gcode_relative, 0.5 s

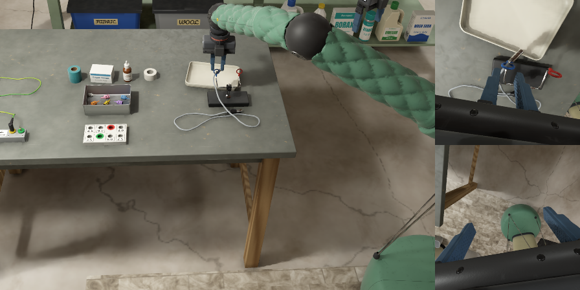R 641 32 304, 0 0 -100, 0 -100 0, 110. L 922 456 124, 0 0 -100, -59 -80 0, 24. Camera -223 1458 1266, 52 -47 -71, -63 -78 6

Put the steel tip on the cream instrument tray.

T1 G91 G1 X0.0 Y-0.1 Z0.0
T2 G91 G1 X14.4 Y-19.3 Z-3.1 A-2.5 B-3.1 C-15.7 S23.6
